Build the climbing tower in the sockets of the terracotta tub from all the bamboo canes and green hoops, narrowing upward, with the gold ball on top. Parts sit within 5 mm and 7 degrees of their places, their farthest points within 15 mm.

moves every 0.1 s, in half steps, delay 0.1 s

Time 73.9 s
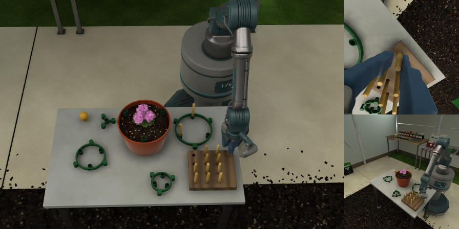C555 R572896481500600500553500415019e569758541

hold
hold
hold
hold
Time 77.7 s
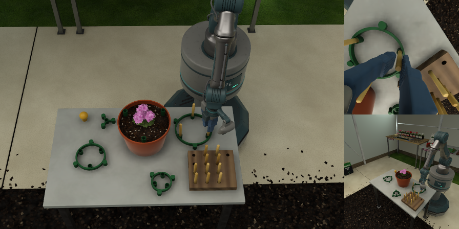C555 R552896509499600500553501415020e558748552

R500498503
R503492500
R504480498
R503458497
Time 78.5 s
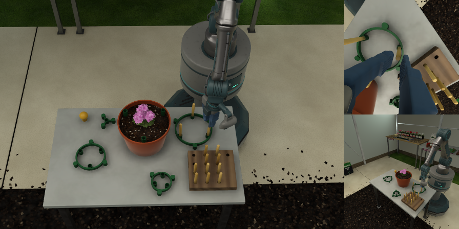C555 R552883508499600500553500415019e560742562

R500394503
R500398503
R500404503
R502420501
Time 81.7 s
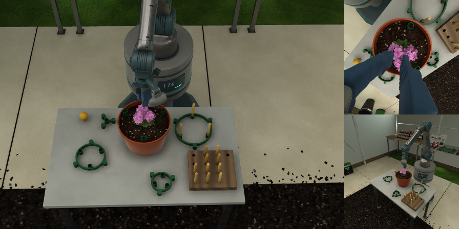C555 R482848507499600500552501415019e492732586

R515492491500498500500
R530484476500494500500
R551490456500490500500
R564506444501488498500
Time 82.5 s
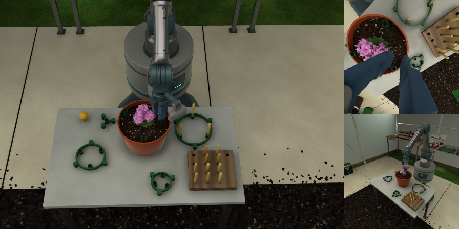C555 R500850491499600501562501422019e497736573

R572550437498486499500
R568552439498486499500
R566554441498486499500
R566556441498486499500
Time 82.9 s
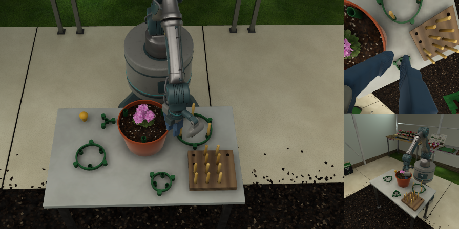C555 R514860478499600501570501428019e503744558

R568558442498486499500
R565560442498486499500
R561562447498486499500
R556560450498486499500
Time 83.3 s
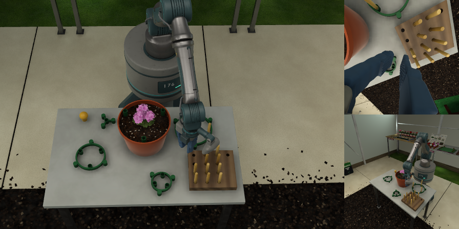C555 R528872466499600501577501436019e510755545

R542556462498488499500
R529548474498492499500
R513528490
R504510498
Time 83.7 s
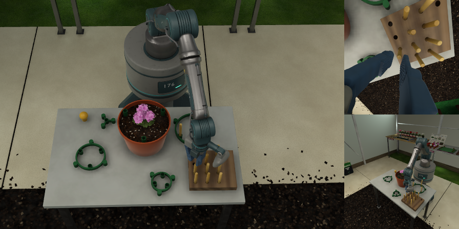C555 R536883459499600501581501441019e515766535

hold
hold
hold
hold
R500522500497498500500
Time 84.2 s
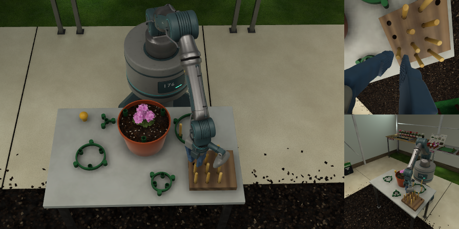C555 R536883458500600501581501441019e516766535

R500544500
R500558500
R500550500
R497536503
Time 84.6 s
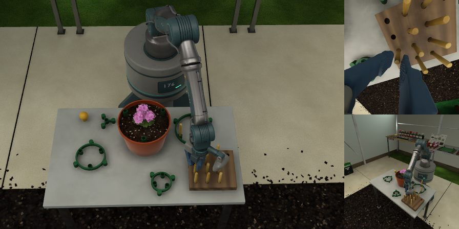C555 R536892458500600500582500442019e516770532

R495522506
hold
hold
hold
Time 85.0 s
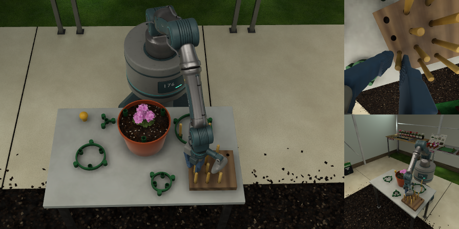C555 R535896458500600500582500442019e517772531

R500502503500500500481
hold
hold
hold
R499488502
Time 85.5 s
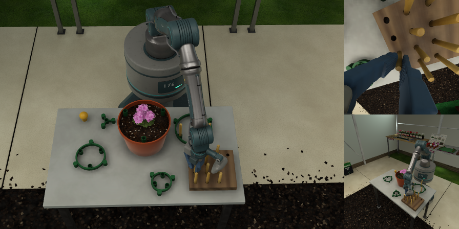C555 R535896459500600500582500442010e517772531

R499466502
R493440502
R482422503
R455424505
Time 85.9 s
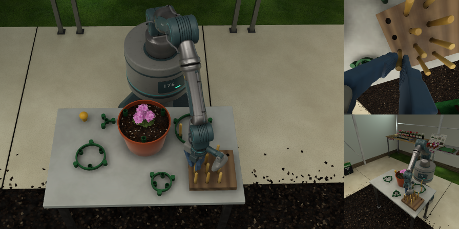C555 R535889459500600500582500442010e516768533

R425440503
R402458506
R394468506
R393474508
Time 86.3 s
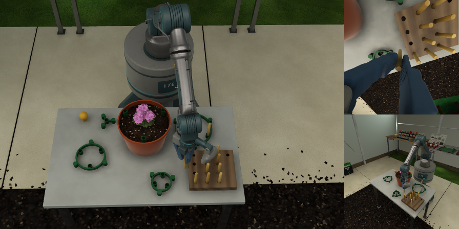C555 R521876459500600500582500442010e508761538

R391480507
R390484511
R391488514
R392494518
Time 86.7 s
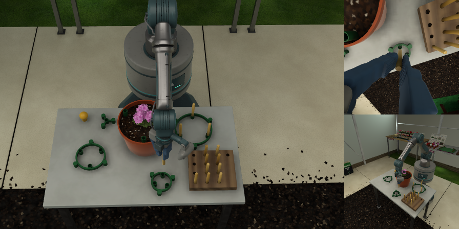C555 R499872460500600500582499442010e497757541

R393500521
R392504525
R392506528
R395510531
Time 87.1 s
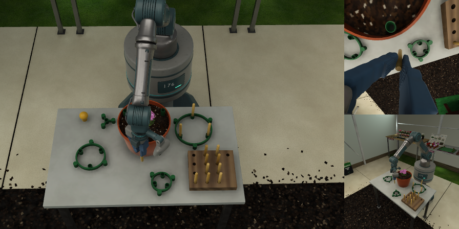C555 R477871464500600500582499442010e487755543

R395514533
R396520536
R397522537
R399524539
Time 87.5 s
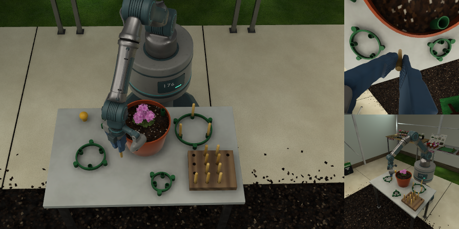C555 R455874470501600500582499442010e476756545

R399524539
R400526540
R400528540
R402530538
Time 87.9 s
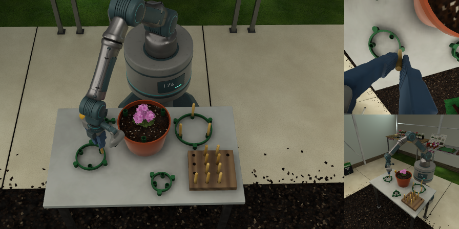C555 R434879477501600500582499442010e465758547

R406530537
R419532532
R439532525
R462526515
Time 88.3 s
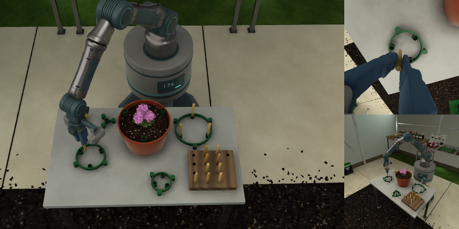C555 R415885484501600500582499442010e455762548

R484514507
hold
hold
R502506504
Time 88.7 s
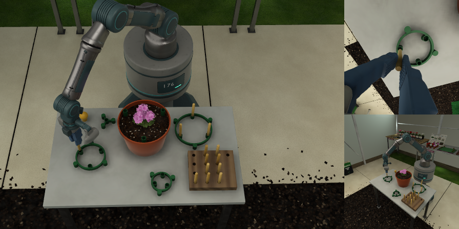C555 R410889486500600500582500442010e451765547

R502514507
R502526507
R502530504
R502530501
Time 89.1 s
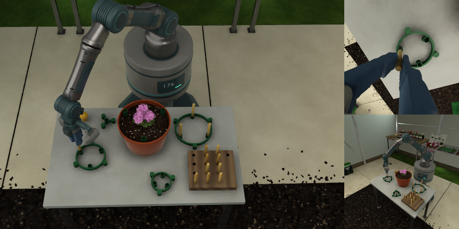C555 R410891487500600500582500442010e451766547

R502524501
R502524501
R500524503
R500518503
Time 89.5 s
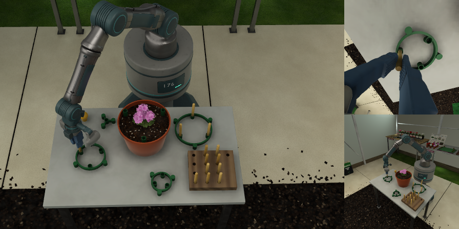C555 R410895486500600500582500442010e450768545

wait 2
R503506503
R503500503500500500510
R503500503500500500509
hold
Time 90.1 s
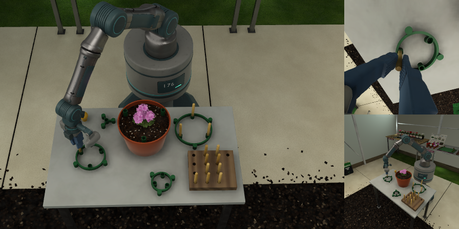C555 R410896486500600500582500442010e450769545

hold
R500498503
R503490500
R504478498
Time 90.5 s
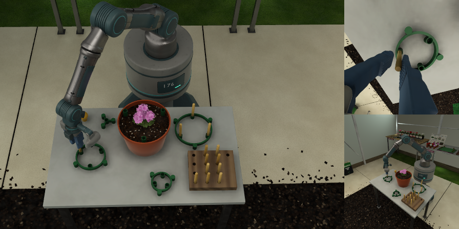C555 R410896486500600500582500442019e450768545

R504454498
R506430499
R523416493
R548418482501500498500
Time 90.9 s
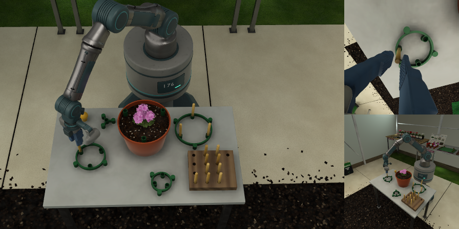C555 R411888486500600500582500442019e452764548

R579440469
R597462460
R608478456
R609482458
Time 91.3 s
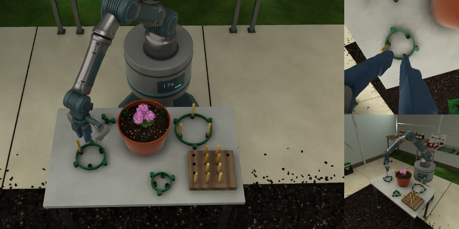C555 R425875480500600500582500442019e462757549

R612488457
R611492459
R613496460
R613498463
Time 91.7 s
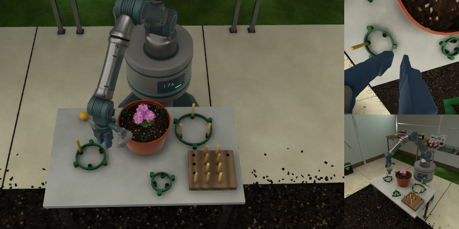C555 R447872471500600501581501442019e473756546

R614500464
R614502464
R615506467
R615508470
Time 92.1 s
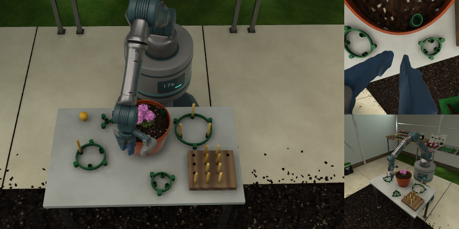C555 R470871463500600501581501442019e484756542

R616512471
R616512471
R615514473
R614516474
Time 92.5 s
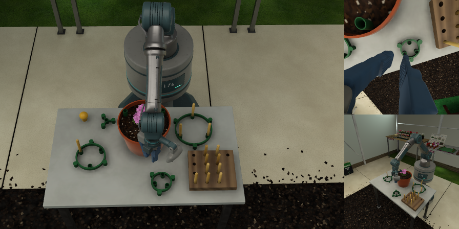C555 R494873457500600501581501442019e495760538

R615518473
R615518473498502499500
R611520475
R603522478
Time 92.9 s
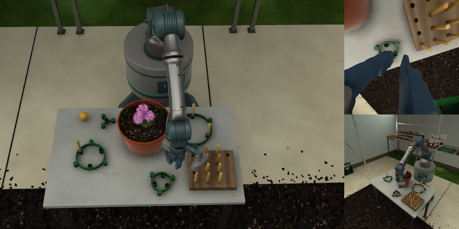C555 R517877451499600501581501442019e506766533

R584528483
R560528487
R532520492
hold
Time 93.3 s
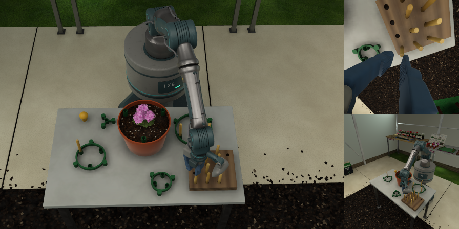C555 R535882447499600501581501441019e515774529

hold
hold
hold
R499524504
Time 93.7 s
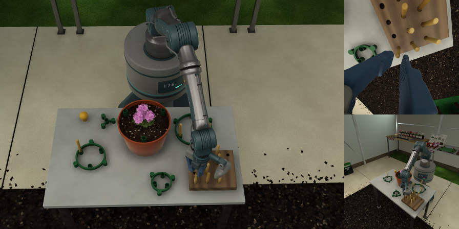C555 R536883447500600500581500441019e516774529

R498546506500498500500
R498560506
R500550503
R499538504
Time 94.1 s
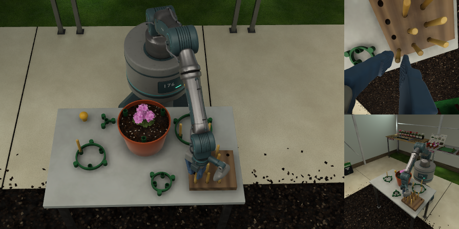C555 R536890447500600500581500442019e516778527

R496522505
R496510505
hold
hold
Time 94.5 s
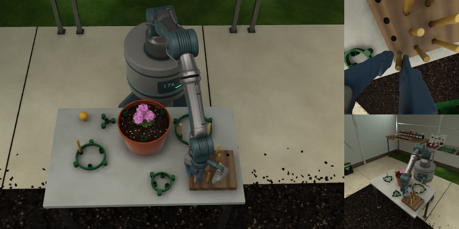C555 R535896448500600500581500442019e516780525

R500502503500500500481
hold
hold
hold
hold
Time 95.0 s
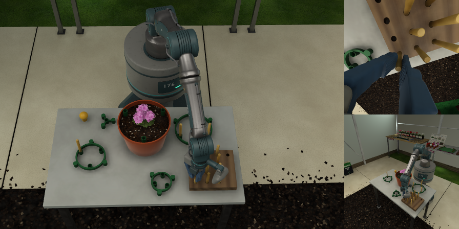C555 R535896448500600500581500442010e516780525

hold
R500486503
R500462503
R493436502
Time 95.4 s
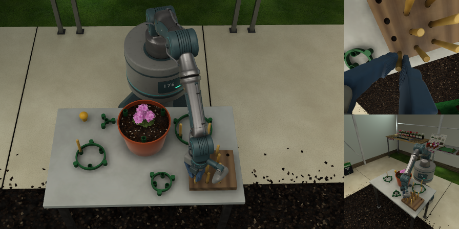C555 R535894448500600500581500442010e516779526

R481418505
R453426510
R419452517
R394482522
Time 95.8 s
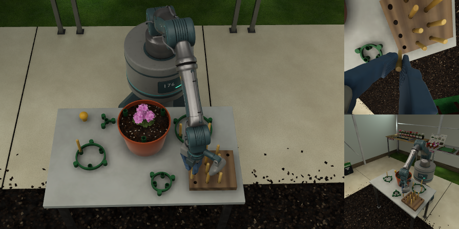C555 R529879449500600500581500442010e513771530

R386496523
R386502523
R386506523
R386506523
